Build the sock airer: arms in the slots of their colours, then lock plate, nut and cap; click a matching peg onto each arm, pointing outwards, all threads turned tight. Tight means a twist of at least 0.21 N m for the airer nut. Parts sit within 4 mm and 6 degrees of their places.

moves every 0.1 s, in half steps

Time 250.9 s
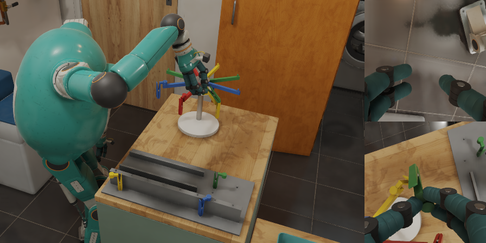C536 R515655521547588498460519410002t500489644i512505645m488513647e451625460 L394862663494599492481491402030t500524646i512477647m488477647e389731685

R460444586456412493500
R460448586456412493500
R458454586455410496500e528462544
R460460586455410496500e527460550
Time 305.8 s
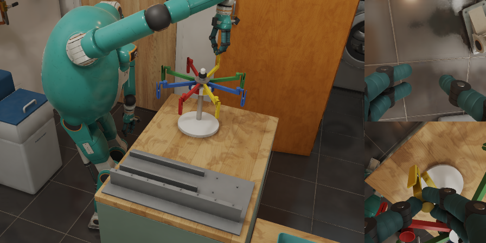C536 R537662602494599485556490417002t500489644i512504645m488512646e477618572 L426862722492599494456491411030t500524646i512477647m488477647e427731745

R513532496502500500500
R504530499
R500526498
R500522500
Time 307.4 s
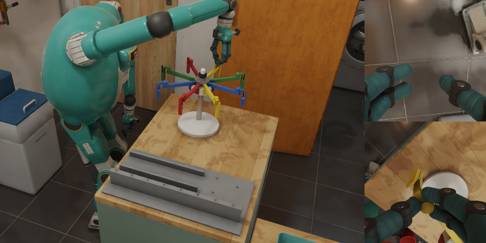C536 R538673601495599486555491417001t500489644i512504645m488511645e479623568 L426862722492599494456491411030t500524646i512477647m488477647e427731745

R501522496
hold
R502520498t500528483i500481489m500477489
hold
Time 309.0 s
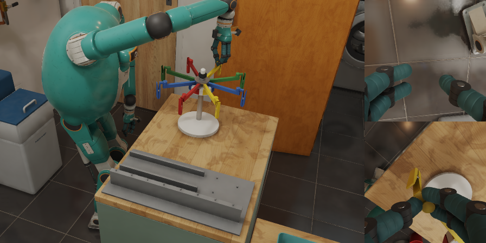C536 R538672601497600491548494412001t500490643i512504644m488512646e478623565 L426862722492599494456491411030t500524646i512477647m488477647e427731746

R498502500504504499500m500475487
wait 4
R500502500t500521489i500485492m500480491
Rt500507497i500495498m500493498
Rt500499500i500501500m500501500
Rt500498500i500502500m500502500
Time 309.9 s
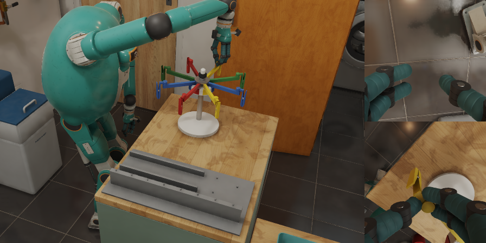C536 R538673601496600492548495412005t500488644i512505645m488514647e478623564 L426862722492599494456491411030t500524646i512477647m488477647e427731745

Rt500497500i500503500m500503500
Rt500497500i500504500m500503500
Rt500493501i500512501m500505500
Rt500493501i500514502m500503500
Rt500496501i500510502
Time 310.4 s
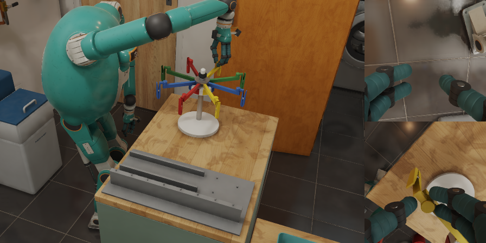C536 R538673601496600492548495412018t500481645i512515646m488519647e478623564 L426862722492599494456491411030t500524646i512477647m488477647e427731745

Ri500504501
hold
R502494498
R501486494
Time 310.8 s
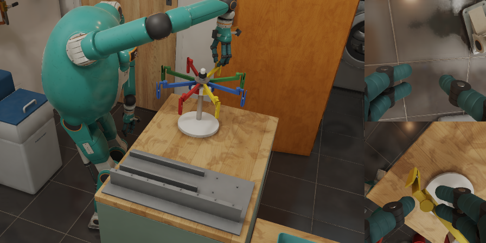C536 R538672601496600492548495412022t500480645i512519647m488519647e478623564 L426862722492599494456491411030t500524646i512477647m488477647e427731745

R496478489501500496500
R489470482505502491500t500495500i500504500m500505500
R478450465509504482500t500487500i500513500m500513500
R469432449514506475500t500479500i500521500m500521500
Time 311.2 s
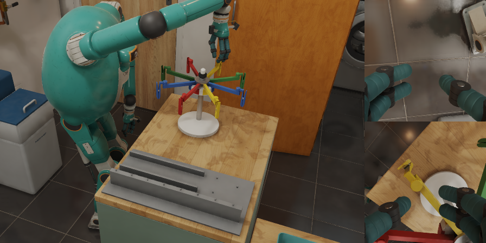C536 R535663595506600497545494411036t500472645i512526647m488526647e473619557 L426862722492599494456491411030t500524646i512477647m488477647e427731745

R463416439515508471500t500475500i500526500m500526500e421462406
R460414436515508471500t500473500i500528500m500528500e416468413
R459410438515508469500t500476500i500528499m500529499e415478417
R460414436515508469500t500472500i500528499m500528499e418490427
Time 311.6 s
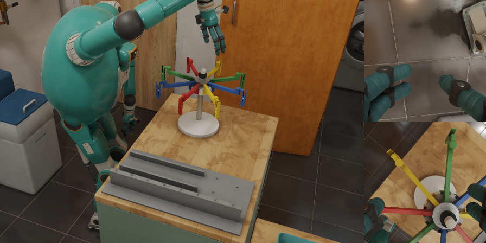C536 R528644582528596507539496408100t500442646i512559647m488559647e456613537 L426862722492599494456491411030t500524646i512477647m488477647e427731745

R462414436515508469500m500519499e418496435
R463416439513508469500
R467430449510506474500i500503500m500503500
R475442460508506478500
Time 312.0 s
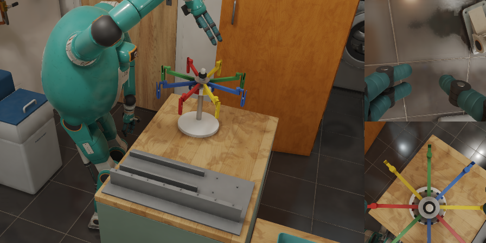C536 R521627570548586514533497406126t500425646i512574646m488574646e440613524 L426862722492599494456491411030t500524646i512477647m488477647e427731745

R483462473506504487500
R491478483503502493500
R497490492501500496500
hold
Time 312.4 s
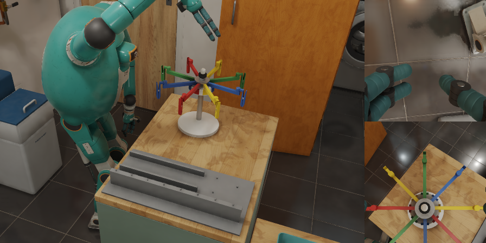C536 R520623566553583516532497405126t500425646i512574646m488574647e435614521 L426862722492599494456491411030t500524646i512477647m488477647e427731745

R500500500500500500500
hold
R500502502500498502500t500504500i500496500m500496500
R498512513497490507500t500512500i500488500m500488500
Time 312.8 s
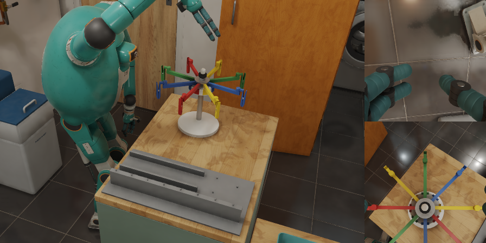C536 R519623567552584516533498406126t500427646i512571647m488572647e435614521 L426862722492599494456491411030t500524646i512477647m488477647e427731745

R497528527492478514500i500488500m500488500
R492552548486460523500t500510500i500489500m500489500
R490570569479444530500t500507500i500489500m500489500
R488584581471434533500t500506500i500489500m500489500e567494545
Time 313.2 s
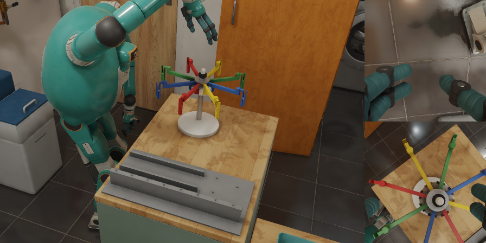C536 R517636578530594518563495422099t500440646i512556647m488556647e443614526 L426862722492599494456491411030t500524646i512477647m488477647e427731745

R487588586467430532500t500506500i500489500m500489500e573492556
R485588588462430527500t500506500i500489500m500489500
R485586586459430521500t500507500i500489500m500489500
R487576575462438515500t500508500i500489500m500489500
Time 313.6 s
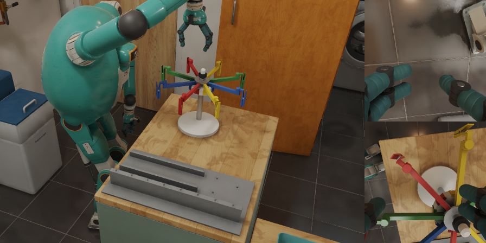C536 R512655596507600498594492466079t500447646i512543647m488543647e458613539 L426862722492599494456491411030t500524646i512477647m488477647e427731745

R488562561469450509500t500509500i500488500m500488500
R489544543478466504500t500509500i500488500m500488500
R494526525488480502500t500509500i500488500m500488500
R498512511494492501500t500508500i500488500m500488500
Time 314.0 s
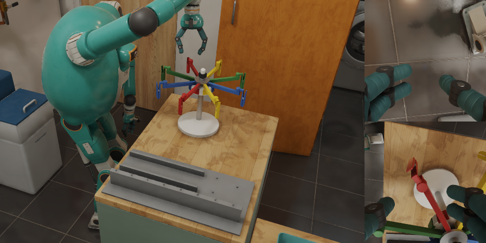C536 R510663604506599486599492489055t500458646i512530647m488530647e466614549 L426862722492599494456491411030t500524646i512477647m488477647e427731745

Rt500511500i500487500m500487500
Rt500511500i500494500m500494500
Rt500512499i500494499m500494499
Rt500513499
